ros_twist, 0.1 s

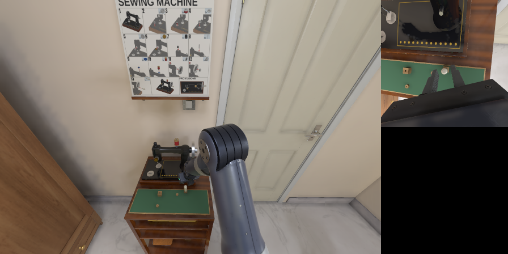R 515 178 119, 34 15 -93, 34 -94 -3, 32. Base. Head 0 32. Camera 31 154 810, 85 0 -53, 0 -100 0

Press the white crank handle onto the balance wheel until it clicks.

twist: {linear: {x: -0.014, y: 0.028, z: -0.074}, angular: {x: -0.01, y: -0.04, z: 0.09}}
gripper: {position: 0.032}
cmd_vel: {linear: {x: 0.000, y: 0.000}, angular: {z: 0.00}}
head: {pan: 0.00, tilt: 0.00}
